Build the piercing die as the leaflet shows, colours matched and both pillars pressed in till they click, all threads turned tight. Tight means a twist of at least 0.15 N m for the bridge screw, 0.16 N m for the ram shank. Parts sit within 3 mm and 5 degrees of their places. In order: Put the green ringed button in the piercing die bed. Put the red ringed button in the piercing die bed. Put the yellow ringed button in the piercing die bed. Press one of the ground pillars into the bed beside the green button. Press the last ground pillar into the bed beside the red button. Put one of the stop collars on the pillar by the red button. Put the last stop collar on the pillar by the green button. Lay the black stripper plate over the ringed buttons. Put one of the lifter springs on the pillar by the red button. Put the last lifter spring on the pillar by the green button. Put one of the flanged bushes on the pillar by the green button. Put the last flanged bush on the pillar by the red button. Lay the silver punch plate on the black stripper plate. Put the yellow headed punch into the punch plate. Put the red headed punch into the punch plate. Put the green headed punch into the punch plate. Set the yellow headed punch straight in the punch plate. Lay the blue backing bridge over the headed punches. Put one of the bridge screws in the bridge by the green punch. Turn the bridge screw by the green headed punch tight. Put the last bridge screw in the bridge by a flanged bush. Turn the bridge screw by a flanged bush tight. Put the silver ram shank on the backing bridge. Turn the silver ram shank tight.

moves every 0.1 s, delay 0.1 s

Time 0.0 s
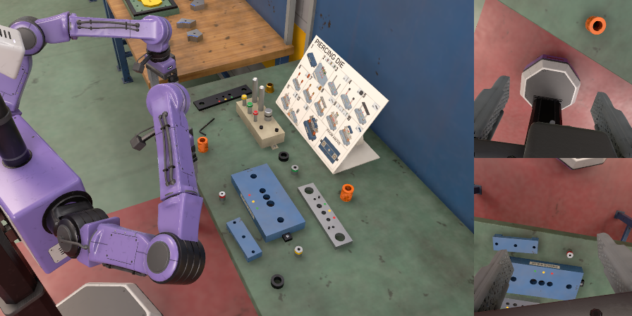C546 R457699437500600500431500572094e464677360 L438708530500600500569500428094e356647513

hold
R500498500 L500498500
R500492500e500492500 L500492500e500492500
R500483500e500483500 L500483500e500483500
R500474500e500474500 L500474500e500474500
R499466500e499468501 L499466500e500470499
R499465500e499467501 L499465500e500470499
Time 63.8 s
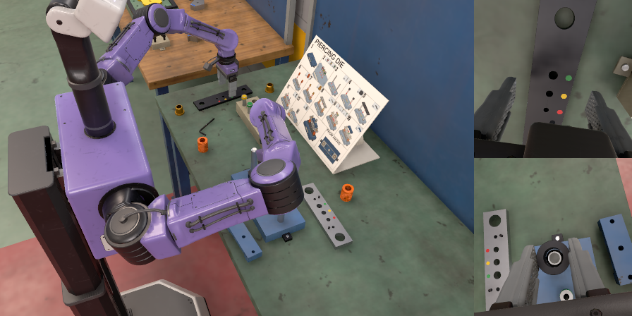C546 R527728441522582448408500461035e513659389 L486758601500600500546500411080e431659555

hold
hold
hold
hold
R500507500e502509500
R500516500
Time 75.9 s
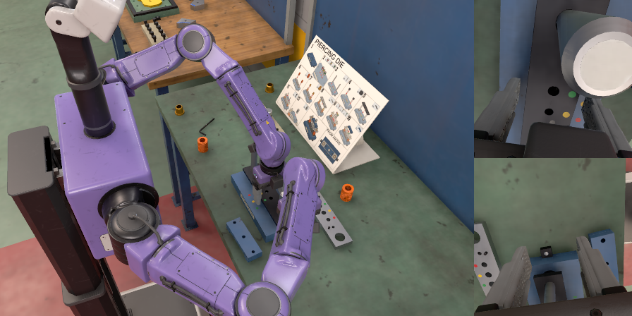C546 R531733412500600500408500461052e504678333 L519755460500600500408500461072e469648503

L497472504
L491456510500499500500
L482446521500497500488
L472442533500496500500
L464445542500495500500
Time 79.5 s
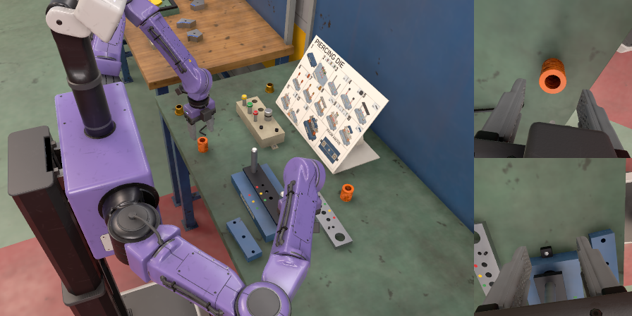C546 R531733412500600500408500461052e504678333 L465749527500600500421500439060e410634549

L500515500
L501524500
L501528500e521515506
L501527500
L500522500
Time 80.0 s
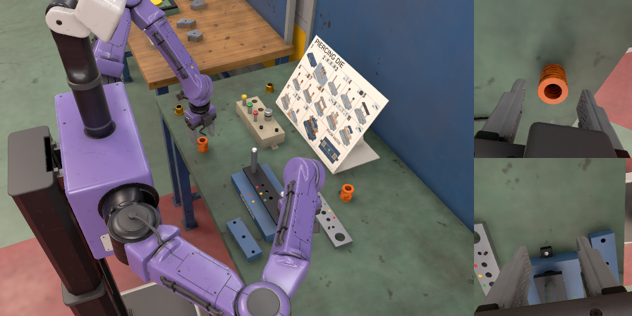C546 R531733412500600500408500461052e504678333 L465756527500600500421500439060e415636549

L500514500
L499507500500500500500
hold
hold
L500500500500500500460
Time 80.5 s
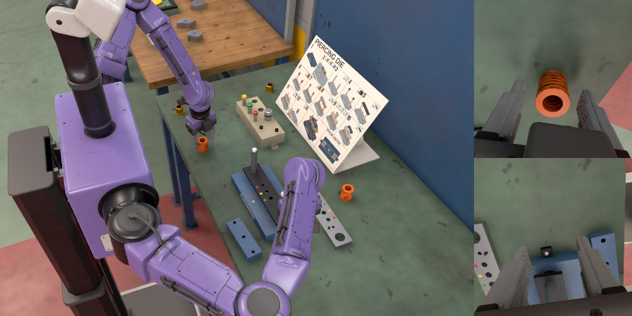C546 R531733412500600500408500461052e504678333 L465761527500600500421500439060e419639551

L500500500500500500460
L500500500500500500460
L500500500500500500465
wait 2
L500490500
L502478498
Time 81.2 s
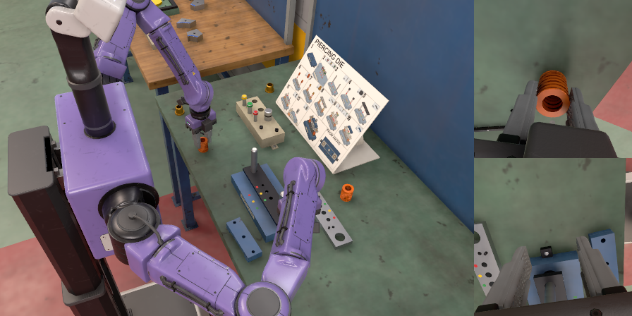C546 R531733412500600500408500461052e504678333 L465761527500600500421500439035e419639551

L511462490e486482491
L522451480e494478486
L536447467e508477481
L546447458e522477476
L552449452e531480473
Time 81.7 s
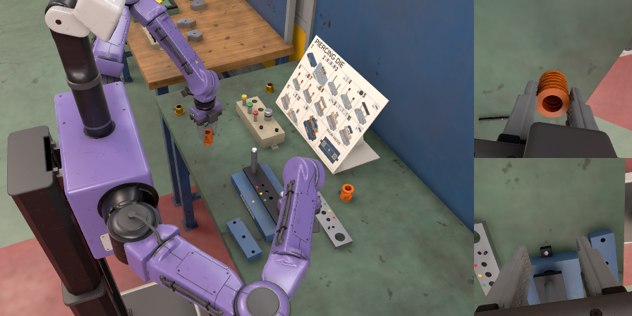C546 R531732412500600500408500461052e504678333 L471746521500600500421500438035e416633547

L554450450e534482470
L554450449e534484468
L554450449e534486467
L552453450e533489467
L548459454
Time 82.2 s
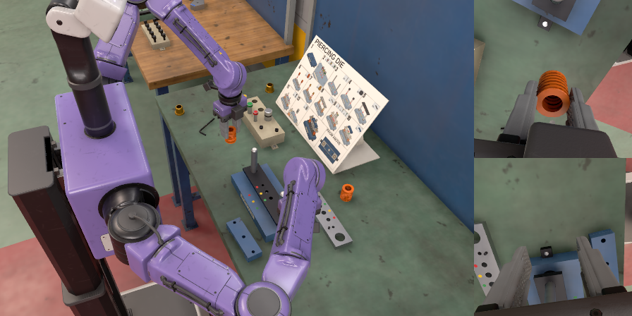C546 R531733412500600500408500461052e504678333 L492727502500600501421500438035e429626535

L538471463
L528482473
L522492480
L519497483
L514500487
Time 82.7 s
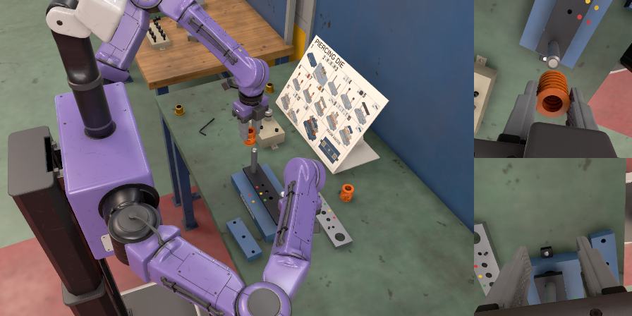C546 R531733412500600500408500461052e504678333 L505717489500600500421500439035e439623525

hold
hold
hold
hold
hold
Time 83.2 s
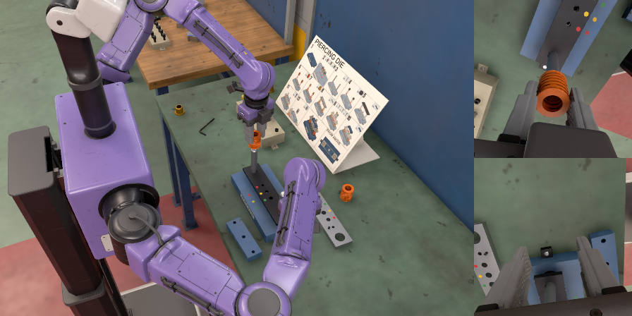C546 R531733412500600500408500461052e504678333 L508717486500600500421500439035e442624522

hold
L501504500
L501509500
L500513500
L500514501
L500513501
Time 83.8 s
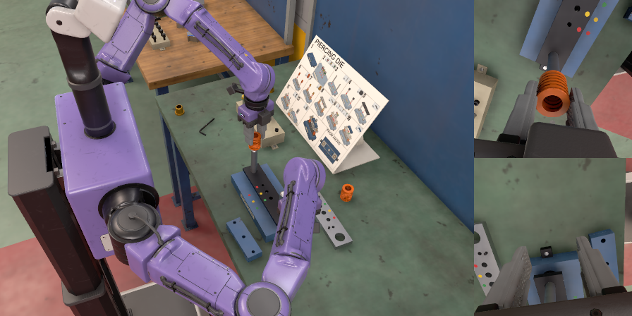C546 R531733412500600500408500461052e504678333 L508719486500600500421500439035e443625522

L500511501
hold
L500504500
hold
hold
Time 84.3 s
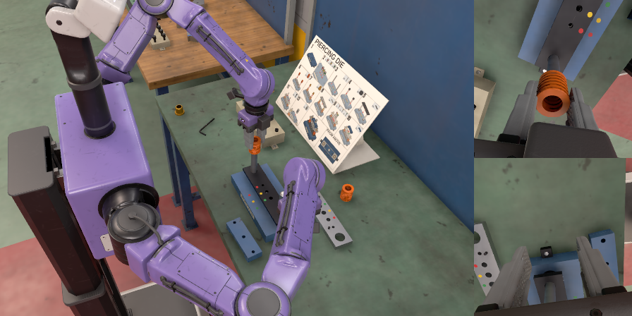C546 R531733412500600500408500461052e504678333 L508723486500600500421500439035e445626522

hold
L500508500
L500518500
L499533500e514513501
L500543500
L500547500
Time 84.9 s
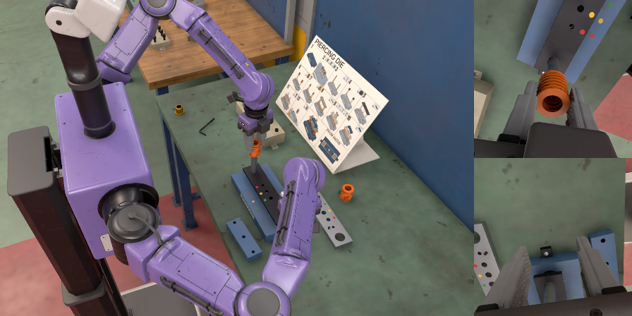C546 R531733412500600500408500461052e504678333 L508728486500600500421500439035e447627521

L500545500
L499537500500500499500
L499527500
L499516500
hold
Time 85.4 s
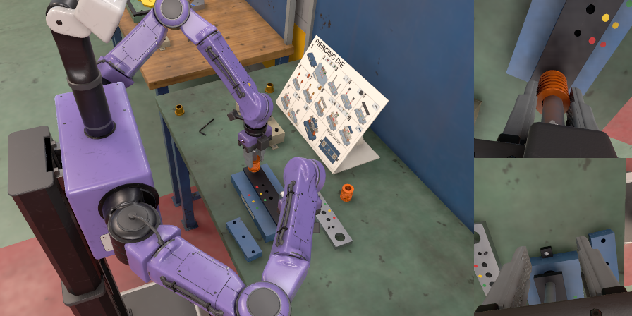C546 R531733412500600500408500461052e504678333 L508744486500600500421500439035e454634520

L500502500
hold
hold
hold
L500500500500500500517
hold
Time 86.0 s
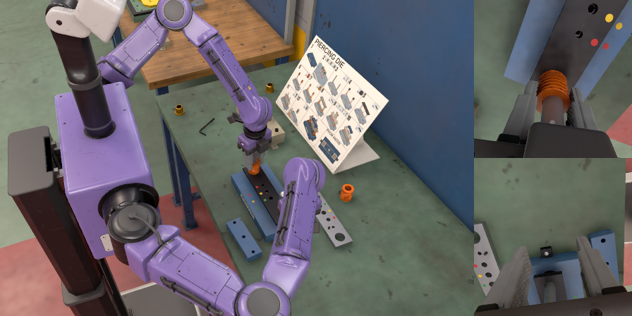C546 R531733412500600500408500461052e504678333 L508746486500600500421500439035e455635520

hold
hold
L500497500
L500490500
L500478500
L500463500e483485507
